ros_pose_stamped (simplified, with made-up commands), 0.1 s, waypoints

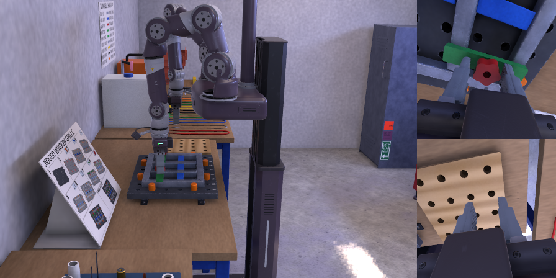R 224 -411 127, 0 0 -100, 0 -100 0, 35. L 270 140 89, 0 0 -100, -14 99 0, 47. Base. Camera 161 1751 692, -4 -96 -29, -100 4 2
right_pose: {position: {x: 0.2237, y: -0.4107, z: 0.1267}, orientation: {x: -1.000, y: -0.002, z: 0.000, w: 0.000}}
right_gripper: {position: 0.0347}
left_pose: {position: {x: 0.2698, y: 0.1404, z: 0.0894}, orientation: {x: -0.070, y: 0.998, z: 0.002, w: 0.001}}
left_gripper: {position: 0.0468}
base: {forward: 0.0000, left: 0.0000, turn_left: 0.000}

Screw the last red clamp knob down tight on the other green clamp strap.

right_pose: {position: {x: 0.2230, y: -0.4105, z: 0.1270}, orientation: {x: -1.000, y: -0.002, z: 0.001, w: 0.000}}
left_pose: {position: {x: 0.2697, y: 0.1405, z: 0.0890}, orientation: {x: -0.398, y: 0.918, z: -0.001, w: 0.002}}
base: {forward: -0.0001, left: 0.0001, turn_left: 0.000}
